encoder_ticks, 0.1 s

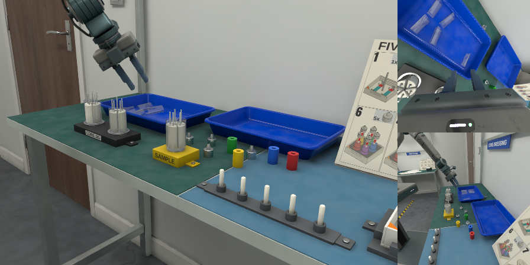R joints -46 38 -24 113 134 -8 15, 593 187 138, 53 -10 -85, 71 -49 50, 33. Torso joints 572. Base. Camera 210 -678 304, 53 79 -31, 83 -56 2
1526,2484,1773,3338,3576,1960,2218,33,572,0,0,2048

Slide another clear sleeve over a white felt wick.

1666,2504,1848,3323,3637,2074,2293,33,572,0,0,2048
